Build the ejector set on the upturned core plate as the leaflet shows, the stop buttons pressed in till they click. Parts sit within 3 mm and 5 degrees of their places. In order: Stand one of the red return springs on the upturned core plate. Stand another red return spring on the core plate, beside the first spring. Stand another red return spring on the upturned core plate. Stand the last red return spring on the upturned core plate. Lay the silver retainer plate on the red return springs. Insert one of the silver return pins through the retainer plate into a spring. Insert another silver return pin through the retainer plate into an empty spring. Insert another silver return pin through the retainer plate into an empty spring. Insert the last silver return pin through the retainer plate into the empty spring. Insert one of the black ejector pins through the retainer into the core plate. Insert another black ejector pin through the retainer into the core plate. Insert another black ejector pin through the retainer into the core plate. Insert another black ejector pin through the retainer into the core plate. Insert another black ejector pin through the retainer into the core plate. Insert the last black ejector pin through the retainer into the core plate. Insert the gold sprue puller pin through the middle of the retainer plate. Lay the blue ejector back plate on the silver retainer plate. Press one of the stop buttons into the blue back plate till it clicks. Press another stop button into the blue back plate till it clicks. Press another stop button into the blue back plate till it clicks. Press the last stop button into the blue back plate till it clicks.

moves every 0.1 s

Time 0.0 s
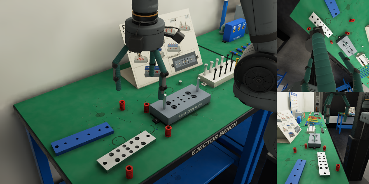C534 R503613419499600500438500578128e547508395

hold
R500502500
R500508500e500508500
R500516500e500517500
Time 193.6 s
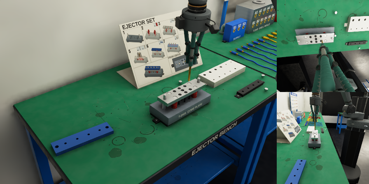C534 R548629488500600500520499598012e595538456

R488519488
R496515495
R499508499
hold
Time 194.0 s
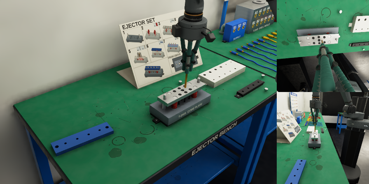C534 R546635486500600500520500598012e591539455

hold
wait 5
R499500499
R497500498
R496501497
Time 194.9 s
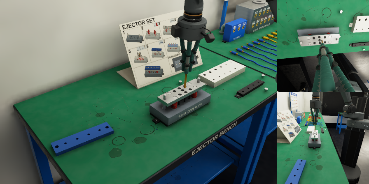C534 R546635486500600500520500598012e591539455

R495501496
R495501496
R496501497
R497502498499500500500
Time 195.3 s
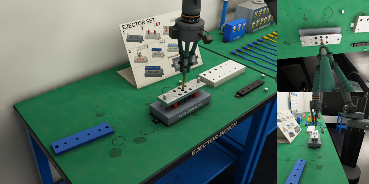C534 R544635485500600500520500598012e590540455

R498504499
R500506500
R500506500
R500505500
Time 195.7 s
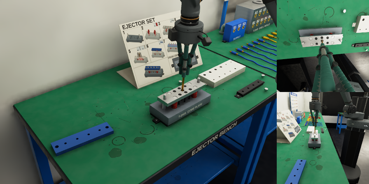C534 R543638484500600499520501598012e589540455

R500504500
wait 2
R500500500
hold
R500501500
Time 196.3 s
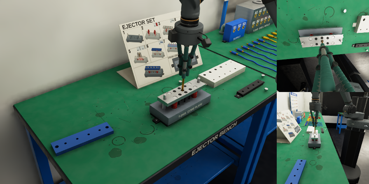C534 R543639484500600499520501598012e588541455

R500502500
R500506500
R500513500
R500519500
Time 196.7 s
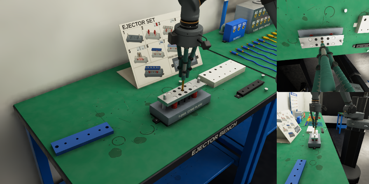C534 R543642484500600499520501598012e587541456

R500522500
R500522500
R500521499
R500517499
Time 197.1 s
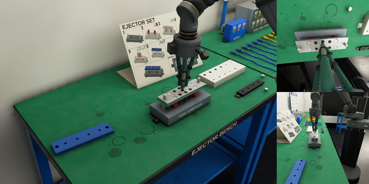C534 R543651484500600499520501598012e584544458

R500511500
R500505500500500500510
R500502500500500500508
hold
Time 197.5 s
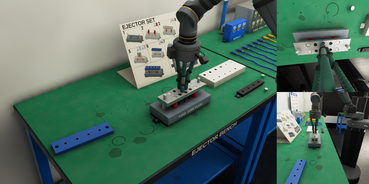C534 R543655484500600499520501598016e582546459

hold
hold
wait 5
R500498500
R500496500
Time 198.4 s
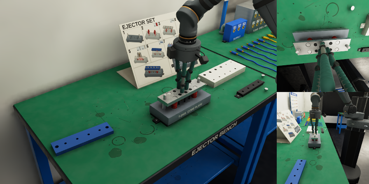C534 R543655484500600499520501598020e582545459

R500491500
R500487500
R500489500
R500494500
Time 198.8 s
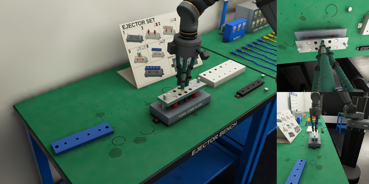C534 R543650484500600500520500598020e584544458

R500498500
hold
hold
B501501497
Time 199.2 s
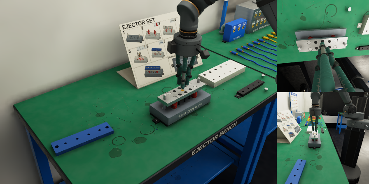C534 R543650484500600499520501598020e584544457

B505503490
B512506478
B518510466
B523515456
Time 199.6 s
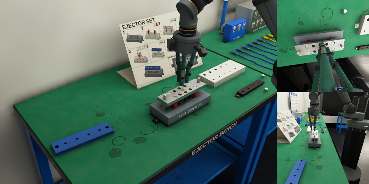C534 R543650490500600499528501596020e583544460

B527518447
B531522439
B533526432
B535530427
